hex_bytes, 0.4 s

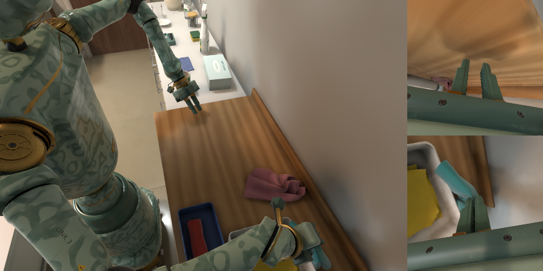R 269 631 169, 70 70 17, 68 -72 17, 3. L -38 723 760, 48 75 -45, 68 1 74, 20. Base. Camera 767, -1 77 64, 100 1 0

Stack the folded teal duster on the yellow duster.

805671765800800800FCA800800800800800800D13800800800
